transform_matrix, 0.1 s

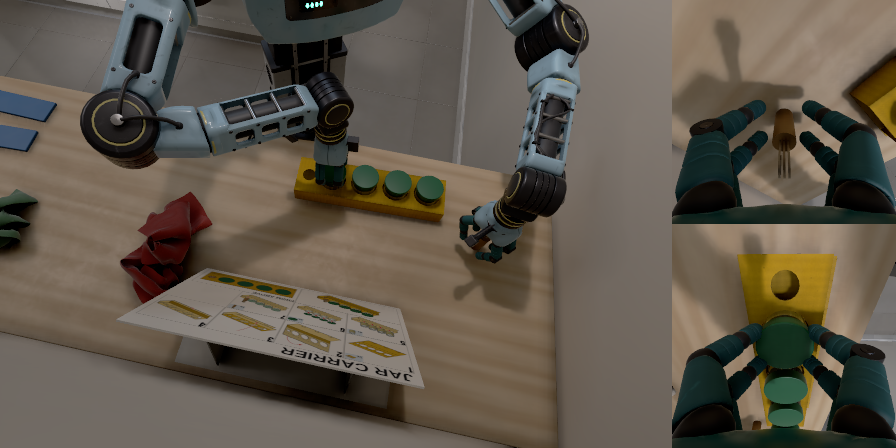R 302 -69 941, 4 6 -100, -87 50 0, 41, tips 20 -27 130, 19 30 131, -19 28 131, -19 -26 130. L 551 169 919, 0 0 -100, -98 -22 0, 34, tips 19 25 131, 19 -25 131, -19 -26 131, -19 25 131. Base. Camera 691 -239 1648, -35 17 -92, 35 94 4
right matrix: -0.495 -0.868 0.037 0.302 -0.866 0.497 0.063 -0.069 -0.073 0.000 -0.997 0.941; gripper: 0.041; thumb: 0.020 -0.027 0.130; index: 0.019 0.030 0.131; middle: -0.019 0.028 0.131; ring: -0.019 -0.026 0.130
left matrix: 0.216 -0.976 0.001 0.551 -0.976 -0.216 -0.004 0.169 0.004 0.000 -1.000 0.919; gripper: 0.034; thumb: 0.019 0.025 0.131; index: 0.019 -0.025 0.131; middle: -0.019 -0.026 0.131; ring: -0.019 0.025 0.131
base: 0.000 0.000 0.000

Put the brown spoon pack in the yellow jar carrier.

right matrix: -0.496 -0.868 0.035 0.301 -0.866 0.497 0.060 -0.069 -0.070 0.000 -0.998 0.947; gripper: 0.026; thumb: 0.019 0.004 0.116; index: 0.023 -0.018 0.105; middle: -0.015 -0.019 0.103; ring: -0.015 0.018 0.104
left matrix: 0.216 -0.976 0.001 0.550 -0.976 -0.216 -0.004 0.169 0.004 0.000 -1.000 0.919; gripper: 0.035; index: 0.019 -0.026 0.131
